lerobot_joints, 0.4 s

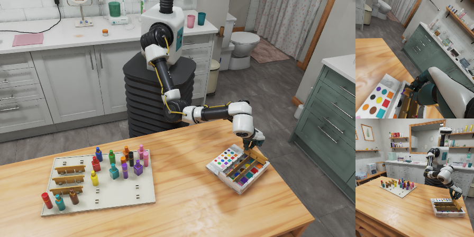R joints 36 31 82 63 -96 -55, 541 -339 97, 5 2 -100, 49 87 4, 0, tips 15 40 125, 24 53 126, 6 54 125, -10 43 56, -22 42 51. Torso joints 386. Base. Camera 488 -1219 923, -23 73 -64, 93 35 6
{"j1.pos": 35.7, "j2.pos": 30.7, "j3.pos": 82.4, "j4.pos": 62.7, "j5.pos": -96.0, "j6.pos": -54.8, "grip.pos": 0, "thumb_x.pos": 14.6, "thumb_y.pos": 39.7, "thumb_z.pos": 124.8, "index_x.pos": 24.3, "index_y.pos": 52.8, "index_z.pos": 126.3, "middle_x.pos": 5.6, "middle_y.pos": 54.5, "middle_z.pos": 124.9, "ring_x.pos": -9.9, "ring_y.pos": 42.8, "ring_z.pos": 55.5, "little_x.pos": -21.9, "little_y.pos": 41.9, "little_z.pos": 50.9, "t1.pos": 386.0, "forward.pos": 0.0, "left.pos": 0.0, "turn_left.pos": 0.0}

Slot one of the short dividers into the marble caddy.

{"j1.pos": 35.3, "j2.pos": 30.2, "j3.pos": 80.5, "j4.pos": 62.6, "j5.pos": -95.3, "j6.pos": -56.0, "grip.pos": 0, "thumb_x.pos": 17.1, "thumb_y.pos": 56.7, "thumb_z.pos": 118.8, "index_x.pos": 22.3, "index_y.pos": 44.4, "index_z.pos": 122.8, "middle_x.pos": 5.1, "middle_y.pos": 45.8, "middle_z.pos": 120.2, "ring_x.pos": -10.1, "ring_y.pos": 42.7, "ring_z.pos": 55.6, "little_x.pos": -21.5, "little_y.pos": 41.9, "little_z.pos": 50.9, "t1.pos": 386.0, "forward.pos": -0.2, "left.pos": 0.0, "turn_left.pos": 0.0}
